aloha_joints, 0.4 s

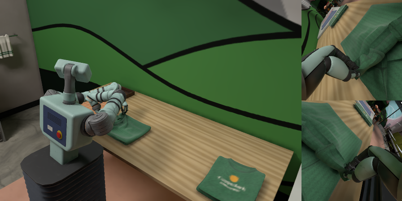R joints 112 0 -94 77 -127 137 -44, 362 79 73, 0 -3 -100, 0 -100 3, 0, tips 13 27 105, 18 39 104, 2 38 105. L joints 65 35 -35 76 115 -96 -21, 565 84 76, 0 -3 -100, -1 100 -3, 0, tips 12 -28 105, 17 -38 104, 4 -40 106. Torso joints 199. Base. Camera -585 -1092 1020, 70 55 -45, 63 -77 3
[1.129, 0.608, -0.608, 1.333, 2.014, -1.673, -0.362, 0.00, 0.012, -0.028, 0.105, 0.017, -0.038, 0.104, 0.004, -0.040, 0.106, 1.952, -0.008, -1.635, 1.352, -2.208, 2.389, -0.774, 0.00, 0.013, 0.027, 0.105, 0.018, 0.039, 0.104, 0.002, 0.038, 0.105, 0.199, 0.000, 0.000, 0.000]

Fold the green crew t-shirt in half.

[1.082, 0.611, -0.599, 1.316, 1.993, -1.655, -0.425, 0.00, 0.015, -0.054, 0.094, 0.015, -0.023, 0.096, 0.004, -0.030, 0.101, 1.889, -0.077, -1.641, 1.259, -2.275, 2.390, -0.795, 0.00, 0.015, 0.052, 0.094, 0.015, 0.024, 0.097, 0.004, 0.031, 0.100, 0.199, 0.000, 0.000, 0.000]
